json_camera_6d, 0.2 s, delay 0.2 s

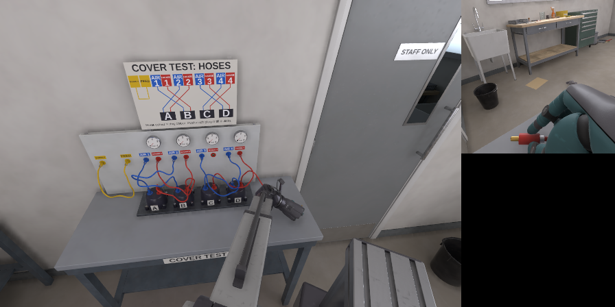R 339 275 1009, 50 32 81, 69 41 -59, 0, tips 11 39 122, 22 58 122, 7 33 70, -7 29 65, -17 29 63. Base. Head -64 35. Camera 1696, 0 -82 -58
{"arm": {"position": [0.339, 0.275, 1.009], "rotation": [0.519, -0.855, 0.015, 0.693, 0.411, -0.592], "gripper": 0.000, "thumb": [0.011, 0.039, 0.122], "index": [0.022, 0.058, 0.122], "middle": [0.007, 0.033, 0.070], "ring": [-0.007, 0.029, 0.065], "little": [-0.017, 0.029, 0.063]}, "base": [0.000, 0.000, 0.000], "head": [-1.123, 0.615]}

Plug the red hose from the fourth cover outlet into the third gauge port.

{"arm": {"position": [0.339, 0.266, 1.003], "rotation": [0.519, -0.855, 0.015, 0.693, 0.410, -0.592], "gripper": 0.000, "thumb": [0.018, 0.063, 0.112], "index": [0.020, 0.040, 0.115], "middle": [0.007, 0.033, 0.069], "ring": [-0.009, 0.029, 0.063], "little": [-0.015, 0.030, 0.065]}, "base": [0.000, 0.000, 0.000], "head": [-1.123, 0.615]}
